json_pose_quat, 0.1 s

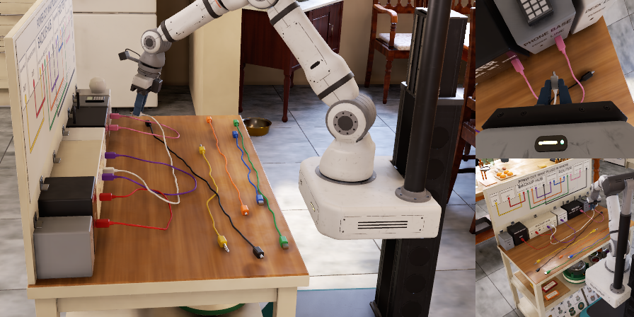R 625 -305 838, 26 -9 -96, -34 -94 0, 14. Base. Camera 555 1654 1471, -11 -92 -37, -99 11 3
{"arm": {"position": [0.625, -0.305, 0.838], "rotation": [0.025, 0.976, -0.170, 0.135], "gripper": 0.014}, "base": [0.000, 0.000, 0.000]}

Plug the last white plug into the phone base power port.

{"arm": {"position": [0.645, -0.309, 0.838], "rotation": [0.013, 0.987, -0.084, 0.137], "gripper": 0.000}}
